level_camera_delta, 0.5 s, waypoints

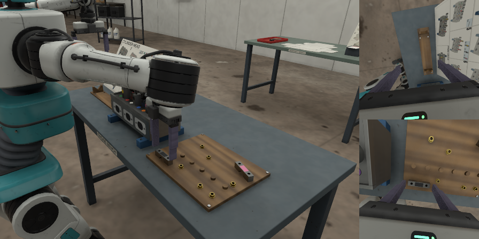R -47 462 746, 0 100 0, 59 0 -81, 91. L -410 289 1278, 0 100 0, 80 0 59, 128. Base. Camera 504, 0 43 90, 100 -1 0

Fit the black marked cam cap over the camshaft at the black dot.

R498519499 L500500500500500500500
